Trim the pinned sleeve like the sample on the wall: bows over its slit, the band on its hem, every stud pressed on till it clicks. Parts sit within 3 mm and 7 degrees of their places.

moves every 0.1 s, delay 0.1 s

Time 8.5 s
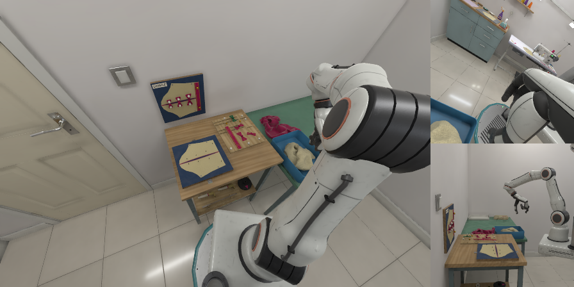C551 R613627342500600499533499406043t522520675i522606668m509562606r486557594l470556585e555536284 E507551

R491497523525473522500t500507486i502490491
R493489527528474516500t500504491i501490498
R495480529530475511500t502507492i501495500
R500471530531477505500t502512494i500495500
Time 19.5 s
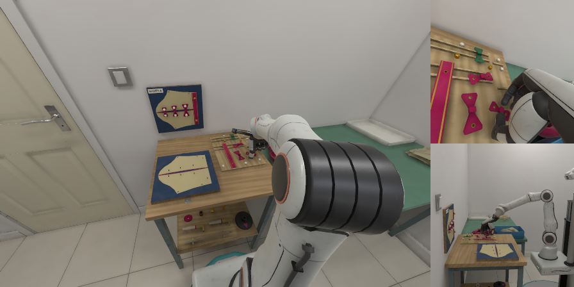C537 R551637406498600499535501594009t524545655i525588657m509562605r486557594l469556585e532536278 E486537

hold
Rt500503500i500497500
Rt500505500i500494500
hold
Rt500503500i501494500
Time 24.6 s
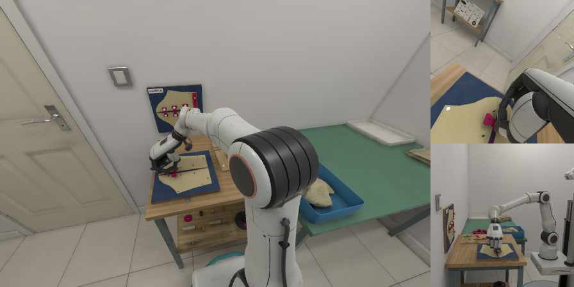C537 R443629365500600500402500483000t525557654i527575657m509562599r486558588l469556580e520539288 E486537

R502497500i500500499
R505490502t500496500i499503499
R510485505t500492500i499509499
R521487512500498500500t500490500i498512500
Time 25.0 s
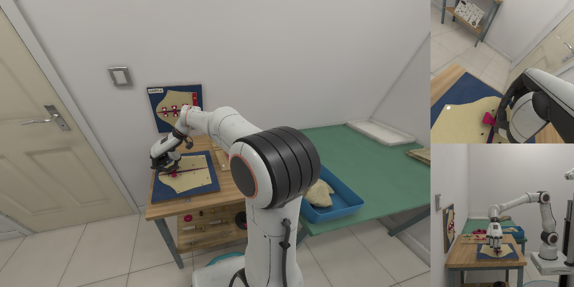C537 R444627366500600500402500483000t525554655i526577657m509562606r486557594l470555585e520539287 E486537

R527493516500497500500
R523499514500498500500
R514503507
R507502503
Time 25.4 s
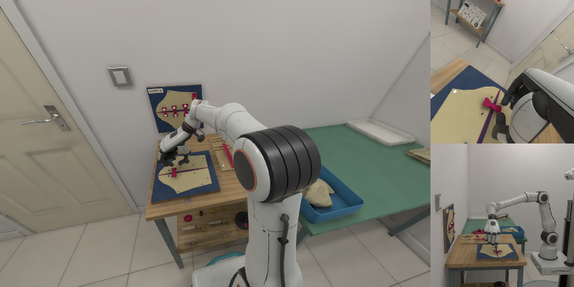C537 R453625372499600500402499480008t524545654i525588657m509562606r486557594l470555585e521539289 E486537

R503500500
hold
hold
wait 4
R493504493501500500500
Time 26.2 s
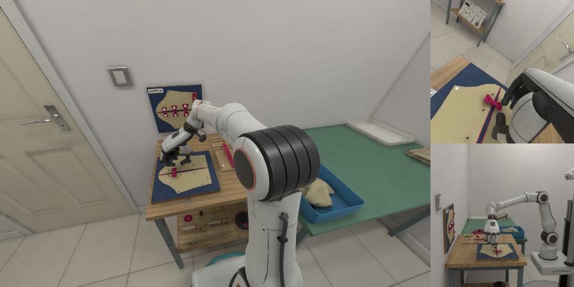C537 R454625372500600500402500480009t524545654i525588657m509562606r486557594l470555585e522539290 E486537

R486508487
R486509487501500500500
R490509491
R495509495501500501500
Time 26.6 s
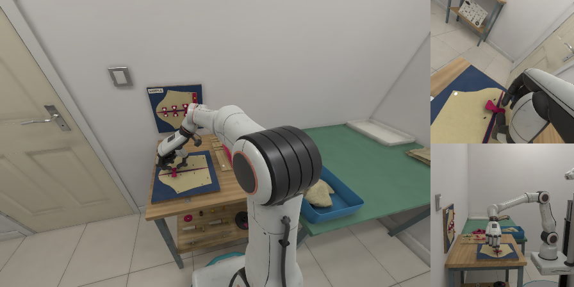C537 R450628369500600501402501480009t524545655i525588657m509562606r486557594l470555585e521539288 E486537

R499509498
R501507499
R501506499
hold
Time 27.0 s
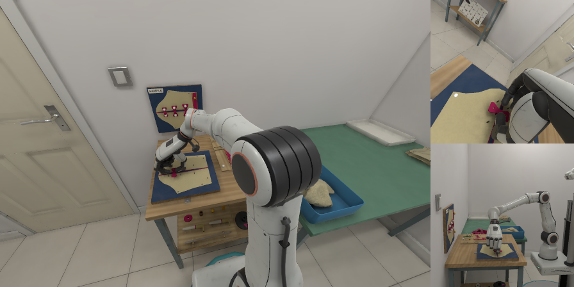C537 R448632367500600502402500480009t524545654i525588657m509562606r486557594l470555585e521539288 E486537

hold
Rt500502500i501497500
Ri501495500
Ri501495500
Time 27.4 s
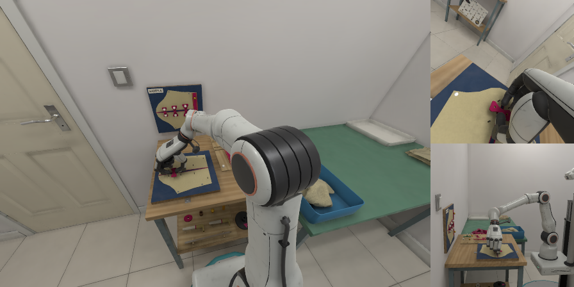C537 R448633367500600502402500480008t524546654i525587657m509562606r486557594l470555585e521539288 E486537

Rt500499500i500495500
Rt500499500i500495500
Ri500495500
Ri501494500
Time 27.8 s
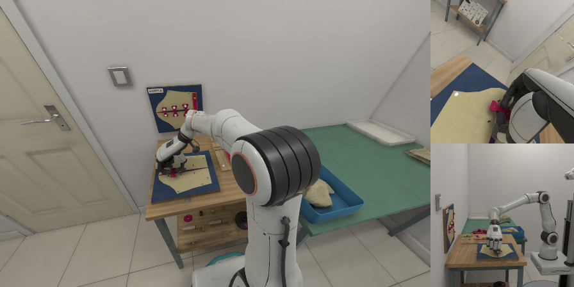C537 R448633367500600502402500480004t524546654i526581657m509562606r486557594l470555585e521539288 E486537

Ri501494499
Rt500505499i500498498m499500499r500500499l501500499
Rt501509497i501496496m500499495r500500496l501500496
hold
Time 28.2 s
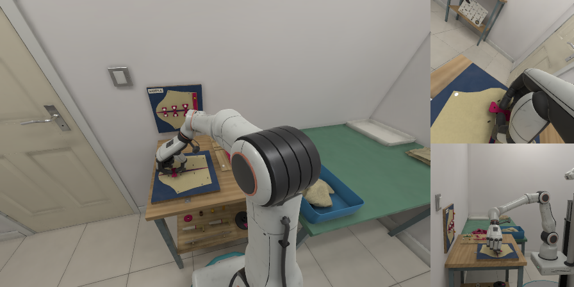C537 R448633367500600502402500480002t524546655i526576657m509562605r486557594l470555585e521539288 E486537

Rt501506498i501496498m500500495r500500496l501501496
Rm500500495r500500496l501501496
Rt500504499r500500496
Rt500502499i500497498m500501497r500501497l500501498
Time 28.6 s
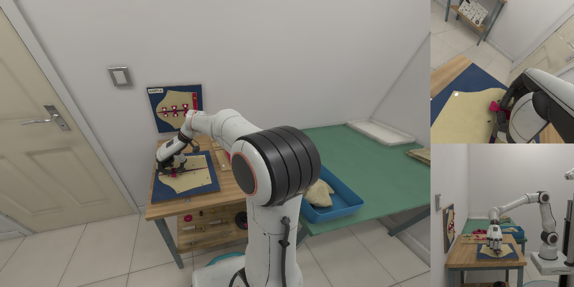C537 R448633367500600502402500480000t525549654i527578657m509562599r486557588l470556579e521539288 E486537

hold
R501494499m500500501r499501500
R499489500500501500500t501504499i501496499l500500501
R491489501503503501500
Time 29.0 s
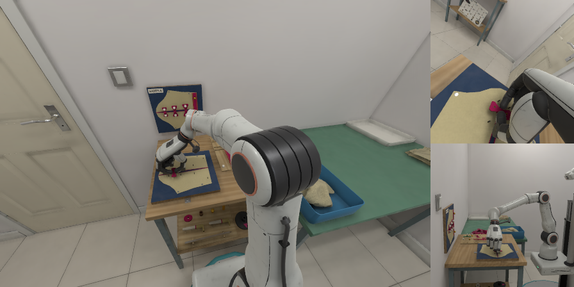C537 R448632367500600502402500480000t524548654i526577656m509562596r486558586l470557577e521539288 E486537

R484493501505505501500t501505499i501495499m500500499
R487499500t501506498i501494498r500501499l501500499
R493504500t501507497i501494497m500501498r500501498l501500498
R498505500t501508497i501493496m500501497r500501497l500501498
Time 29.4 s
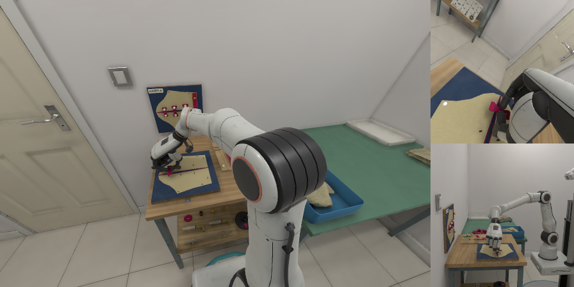C537 R443630368500600506401500485000t525549655i527576657m509562596r486558586l470557578e521538286 E486537

Rt501509497i501492496r500501497l500501498
hold
R501499499500501500500t501510496i501491495m500500498r500501498l501501498
R501499499i502491495m500501497r500501498
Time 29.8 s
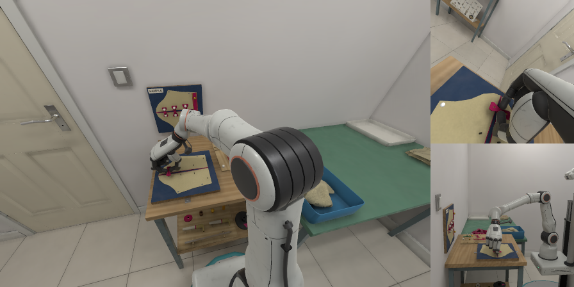C537 R442631368499600506401500485000t525550655i526576657m509563593r486559583l469558575e520538286 E486537

hold
R501498500m500501498r499501498l500500499
R501495500
R503491498
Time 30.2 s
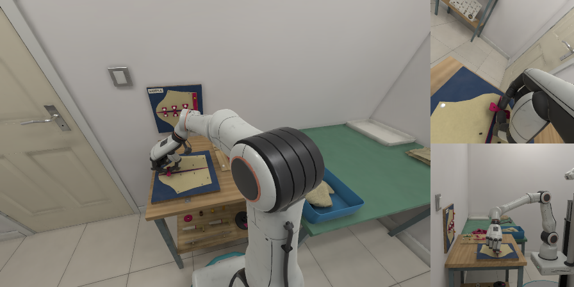C537 R442631368499600506401500486000t524550655i527576657m509564590r486560581l469559574e520538286 E486537

R512490493500499497500
R522491488500499493500
R527494485500498490500
R528497484500498488500
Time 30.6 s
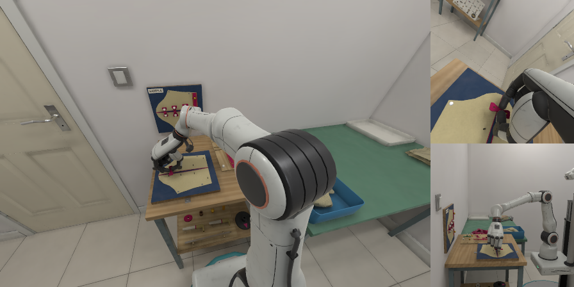C537 R448627365504600506401505485000t524550655i527576657m509564590r485561580l469559573e522537282 E486537

R528500483499498487500
R527501483499498487500
R524504486499498488500
R520505488499498491500
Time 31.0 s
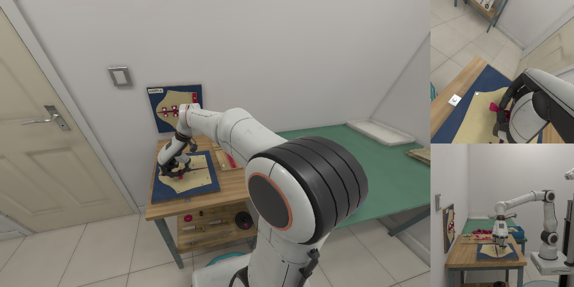C537 R460627359521597507404522482000t524550655i527576657m509564590r485561580l469559573e525536276 E486537

R514505492499499494500
R508505495
R504503498
R502501499t502510495m500500499r500501499l500500499
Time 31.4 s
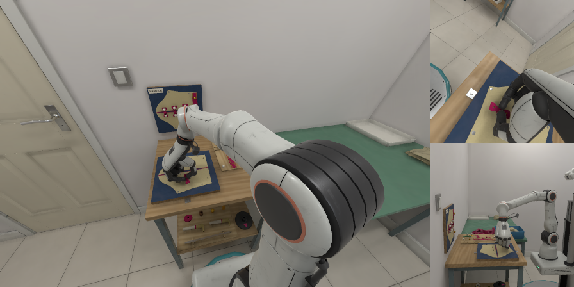C537 R467629355530595506407530480000t524550655i527576657m509564590r485561580l469559573e526536274 E486537

hold
hold
hold
R500501500
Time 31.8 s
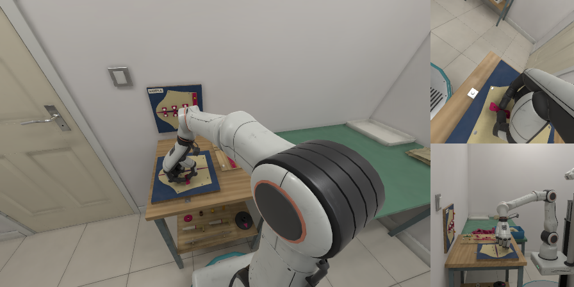C537 R468630355530595506407531480000t524550655i527576657m509564589r485561579l468559572e526536274 E486537

R500502500
R500503499
R499503499
R499502499
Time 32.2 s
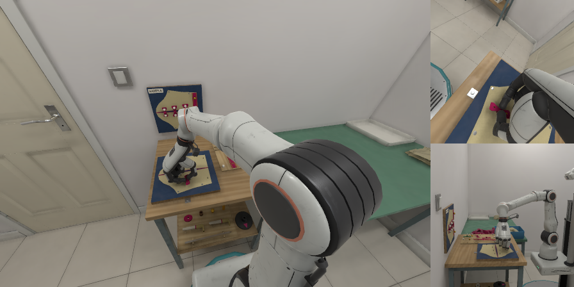C537 R467631355530595506407531480000t524551655i527576657m509564589r485561579l468559572e526536275 E486537

R500501499
R500501499
R499502500
R499502500
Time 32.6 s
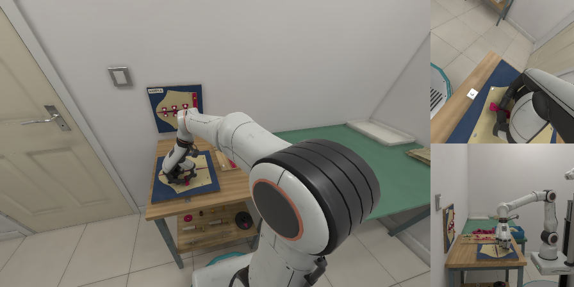C537 R467632355530595506407531480000t524551655i527576657m509564589r485561579l468559572e526536275 E486537

Rt502507497i500493496
R499499499500500501500t501502499i500498499
R498499499500500502500t500499500i500501500
R498498499499500504500t500499500
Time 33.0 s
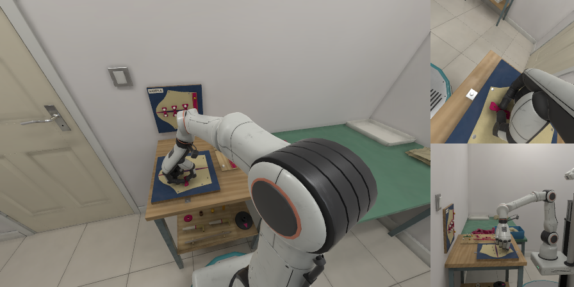C537 R466633355530595506407530480000t525550655i526576657m509564589r485561579l468559572e525536275 E486537

R498498499499500506500t500498500i501502500
R498498499499500507500t500497500i500503500
R497498499499500507500t500494500i500507500m500499503r500499502l500499502
R498498499498500507500t500490500i498513499m500499508r500500505
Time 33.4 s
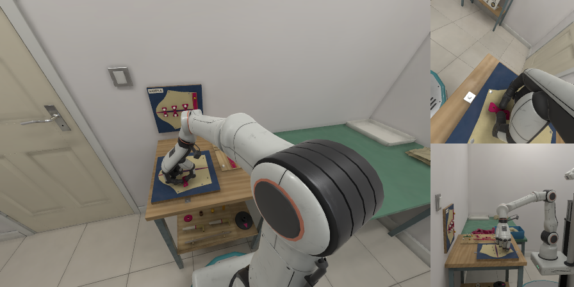C537 R464632354522597505405523479002t525548655i527579657m509564589r485561579l468559572e526536275 E486537

R498498499498500507500t499487501i497515499m500499508r500499506l501498507
R499497499498500508500t499492501m499500509r501495506l501499504
R501495499499500509500t500499500m499499508r500496506l502498507
R504495500499500507500t500502499m500499507r500499506l501499506
